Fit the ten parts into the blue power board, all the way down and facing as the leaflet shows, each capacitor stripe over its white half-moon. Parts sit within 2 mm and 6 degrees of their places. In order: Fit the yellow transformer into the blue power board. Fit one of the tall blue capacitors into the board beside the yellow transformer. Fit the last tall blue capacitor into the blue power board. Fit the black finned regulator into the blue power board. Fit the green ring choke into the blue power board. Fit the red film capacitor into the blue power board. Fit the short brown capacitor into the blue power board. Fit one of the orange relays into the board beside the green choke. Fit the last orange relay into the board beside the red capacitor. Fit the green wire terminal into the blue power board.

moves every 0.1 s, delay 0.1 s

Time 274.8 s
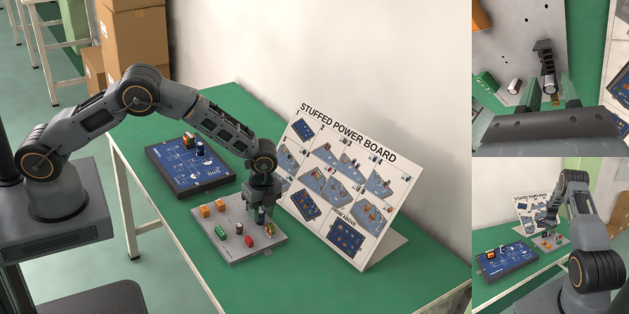C536 R518719480500600500586500550036e446622480

R500508500
R500504500
hold
hold
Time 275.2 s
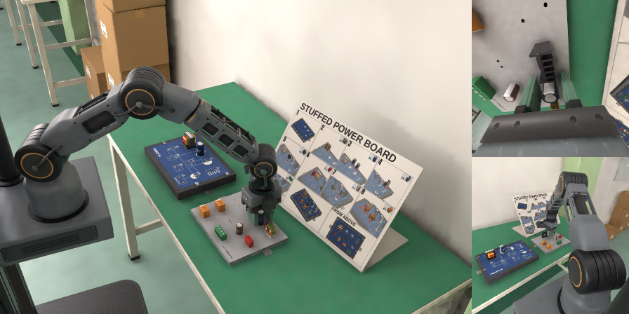C536 R518722480500600500586500550036e447624480

R500500500500500500464
hold
hold
hold
hold
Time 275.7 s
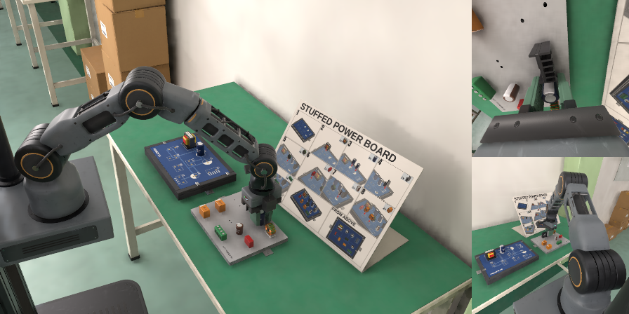C536 R518722480500600500586500550024e448624480

hold
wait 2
R500494500
R500487500
R499477500500499500500
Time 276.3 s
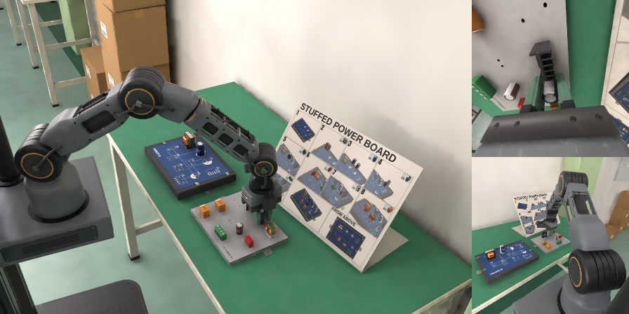C536 R518719480500600500586500550024e447623480

R498471502500497500500
R496471506500492500500
R493477511499485500500
R490487518499476500500
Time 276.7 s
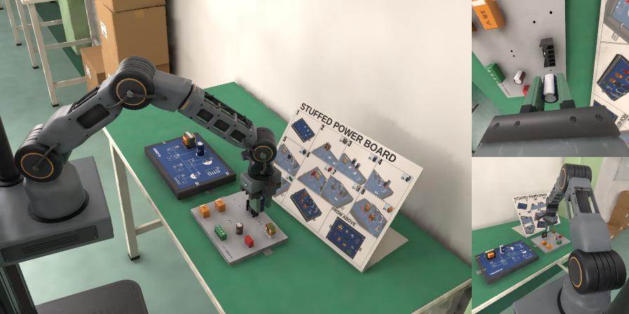C536 R517709482500600500582499557024e443618480

R487495523500469501500
R484499527500464501500
R483500529500461500500
R482500530500460500500
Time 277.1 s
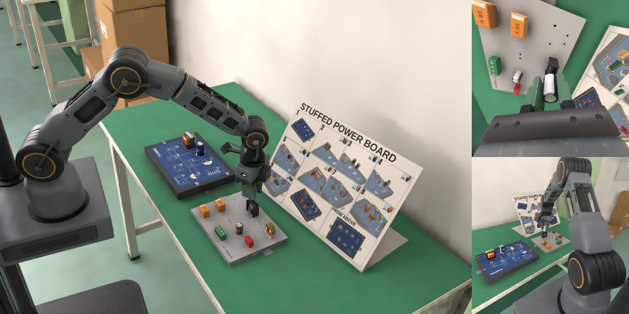C536 R511707492500600500547500588024e439613484

R482500530500459500500
R482500530500460500500
R483500530500460500500
R483500530500460500500
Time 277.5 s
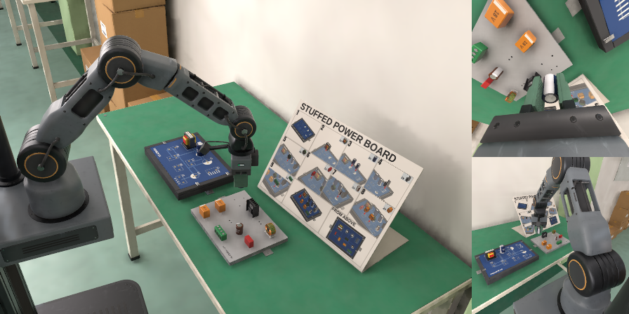C536 R503707504500600500490500600024e434609489

R483500529500460500500
R482499529500459500500
R482500530500459500500
R482500530499460500500
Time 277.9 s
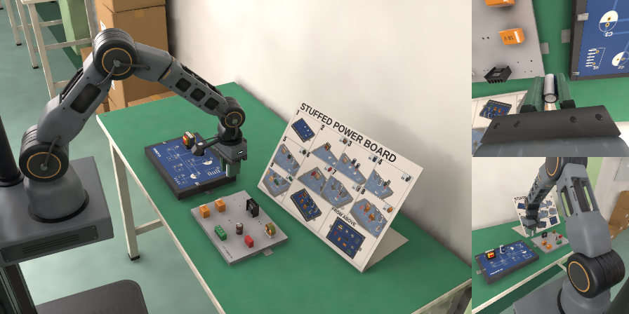C536 R495707516500600500436500577024e430607494

R482500530499460500500
R482500529500460500500
R483500529500460500500
R482500530500459500500
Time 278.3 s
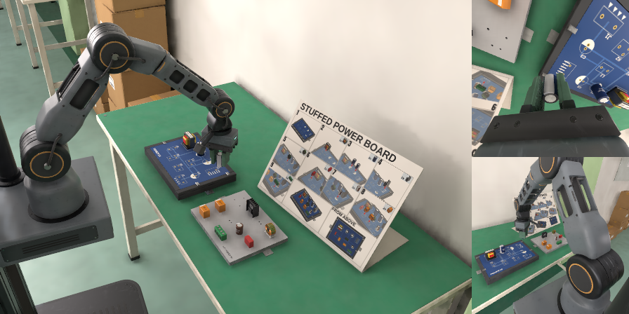C536 R486707530500600500402500522024e426605501

R482500530500459500500
R483501527500462500500
R485503525500466500500
R488509521500472500500
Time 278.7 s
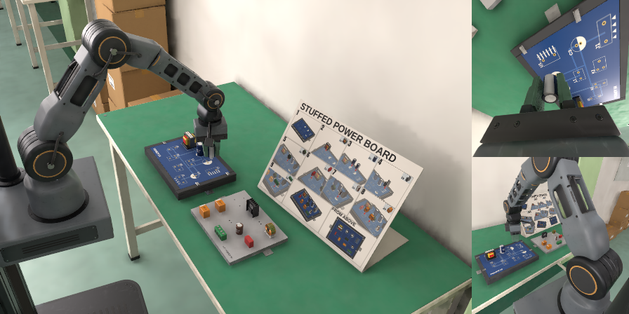C536 R480707540500600500404500472024e423605504

R492514515500480500500
R495514508500489500500
R498510503500495500500
R500506501
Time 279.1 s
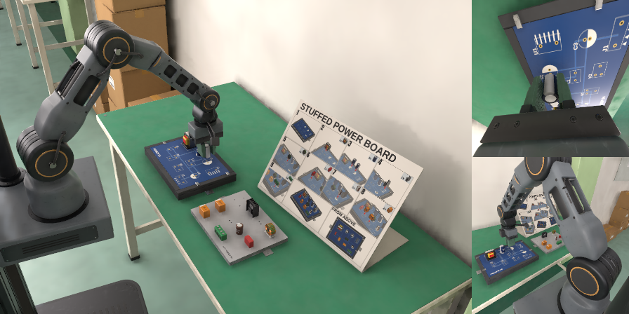C536 R476713546500600500414500449024e424607509

R500503500
hold
hold
R500500500
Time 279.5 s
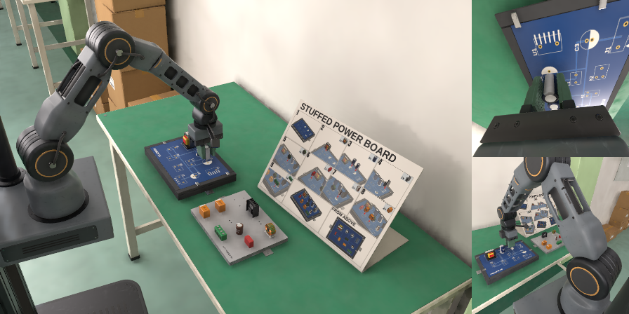C536 R476714546500600500414500449024e424608509

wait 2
R501502500
R502505499
R502506499
R501505500
R500504500
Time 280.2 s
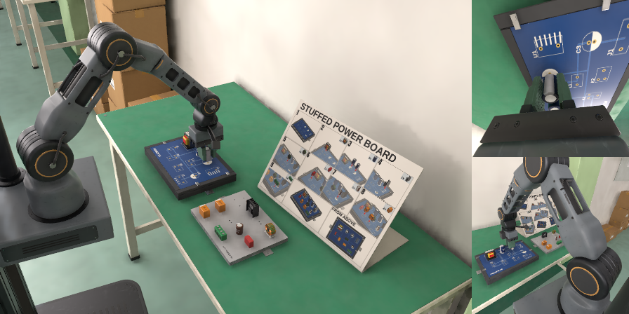C536 R477716546500600500414500449024e425609510

R500504500
R500505500
R500505500
hold
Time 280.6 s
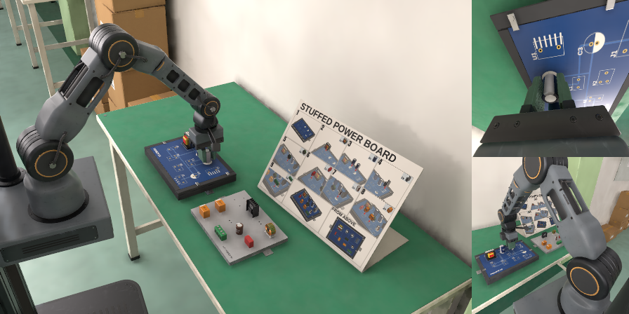C536 R477717546500600500414500449024e426610510

hold
R500501500500501500514
R500501500500501500512
hold
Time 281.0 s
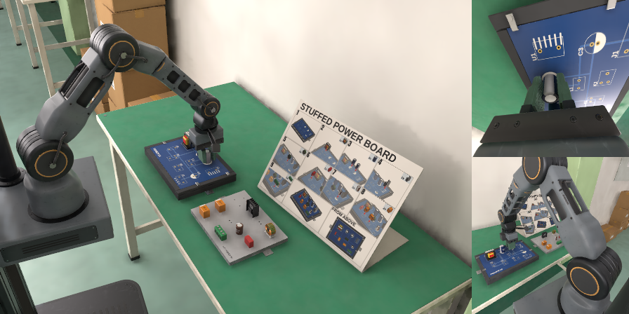C536 R477718546500600500414500450024e426610510

hold
hold
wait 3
R503495495
R506490489
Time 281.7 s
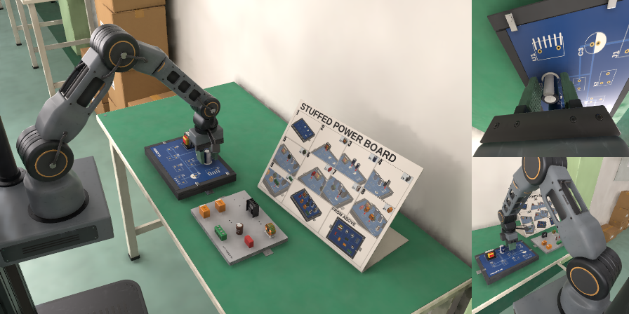C536 R477718546500600500414500450036e426609510

R512487480
R518487471
R525492460
R529497452500499500495
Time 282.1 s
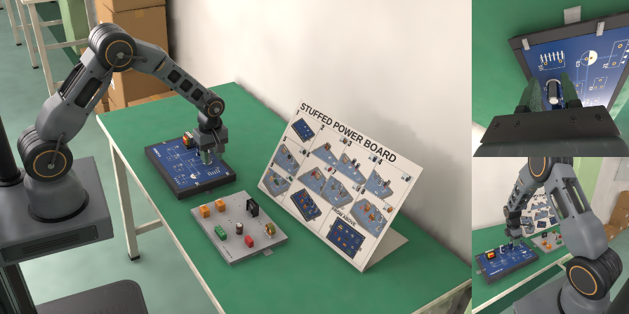C536 R482713538500600500414500450036e426608506

R532500448
R532501447
R533501446
R532500446
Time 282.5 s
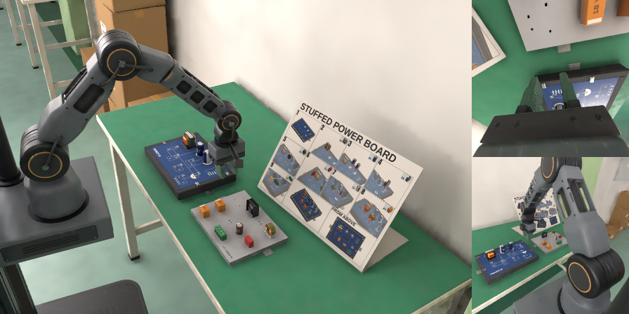C536 R497713515500600501414500449031e434610494

R530500450
R527500456
R522500465
R515500474
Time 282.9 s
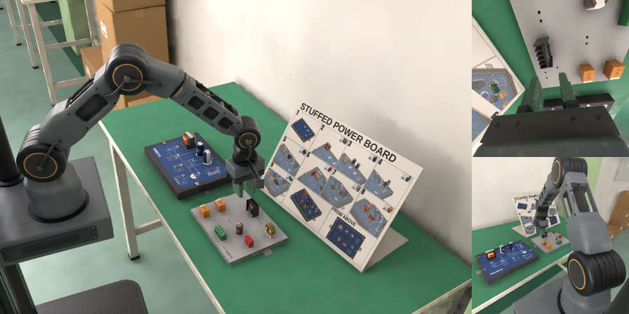C536 R509713495500600501414500449031e440615486

R508500486
R504500494
hold
hold
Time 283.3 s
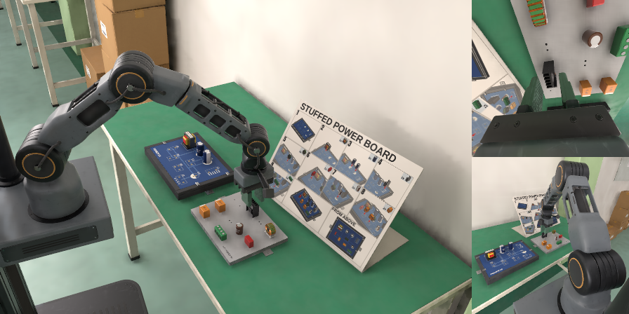C536 R513713490500600500414500449031e442616484

R500500500
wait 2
R500502500
R500505501
R499510501
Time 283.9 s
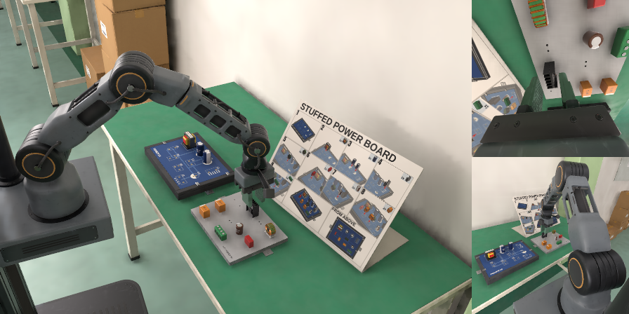C536 R513714490500600500414500449031e442617484

R499514501
R500516500
R501514500
R500511500
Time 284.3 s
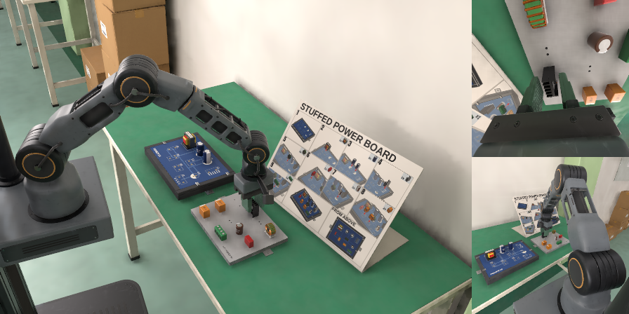C536 R513719490500600500414500449031e444619484

R500507500
R500504500
R500501500
hold
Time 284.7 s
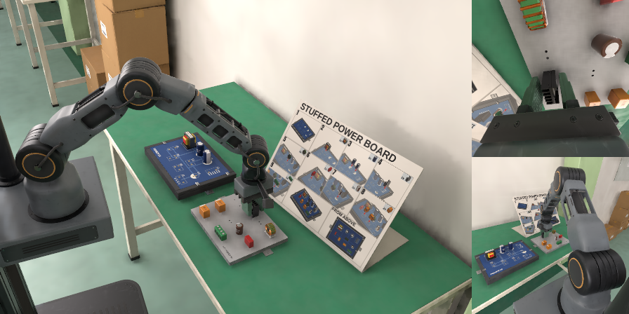C536 R513722490500600500414500449031e445621485

R500500500500500500469
R500500500
hold
hold
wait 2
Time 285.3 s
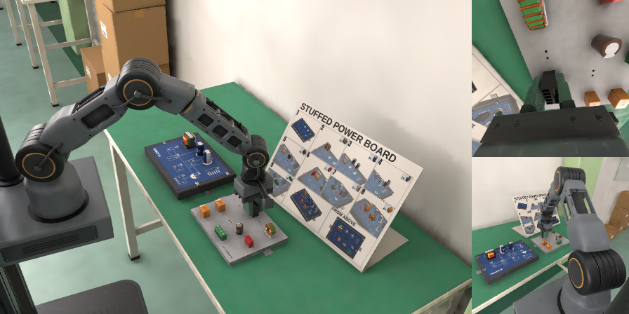C536 R513722490500600500414500449019e445620485

hold
hold
R500494500
R499488501500501500500
R498480504500504500500
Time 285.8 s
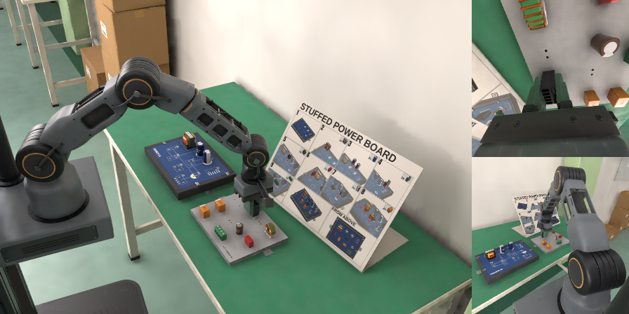C536 R512719490500600500414500449019e444619485

R495476508500508500500
R489480515500516500500
R484488523500524500500
R479495531500531501500
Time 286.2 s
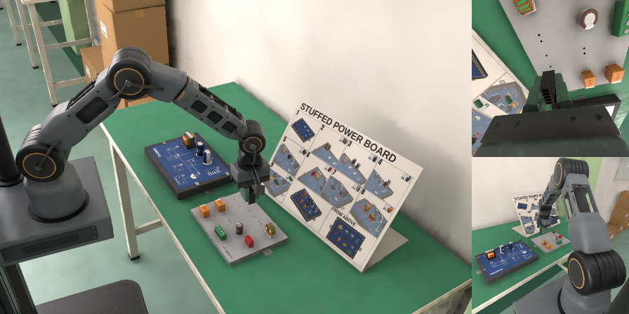C536 R509712495500600500406500465019e440615486

R476498537501537501500
R473500540501541500500
R473500540501541500500
R472500541501542501500
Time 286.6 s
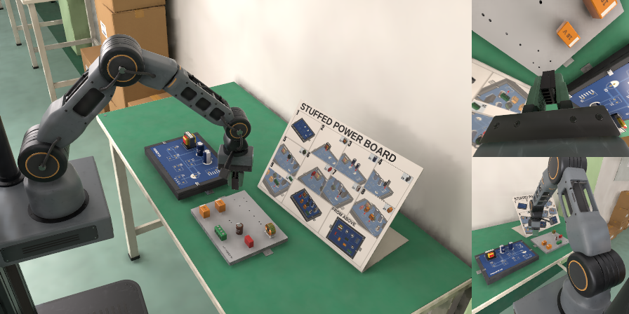C536 R497711512500600500403500525019e433609494

R472500541501542501500
R474500538501539501500
R477500535501536500500
R482501527500529500500
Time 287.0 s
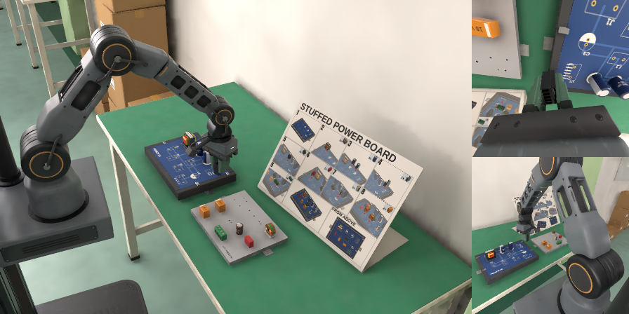C536 R487711526500600500427500569019e428607499

R486502520500522500500
R492504511501513500500
R497506505501506500500
R499505501
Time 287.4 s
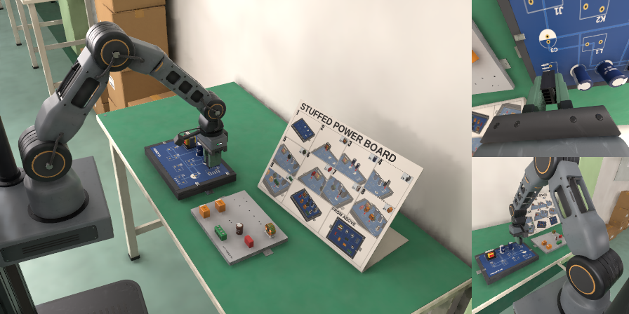C536 R482713533501600500449500586019e425606503

R500503501
hold
R500501500
hold
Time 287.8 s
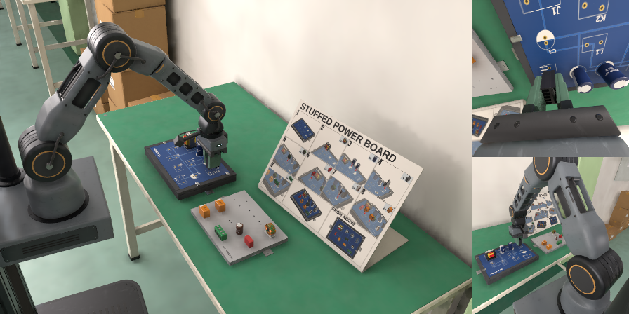C536 R482714533500600500449500586019e426607503

hold
R500502499
R500504498
R500505498
R500505499
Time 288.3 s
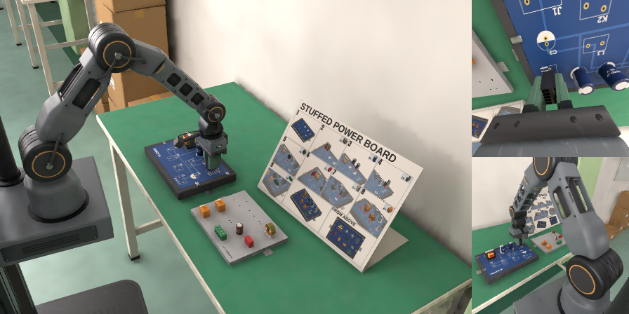C536 R482715533500600500449500586019e427607503

R500505500
R500504500
R500504500
R500505500
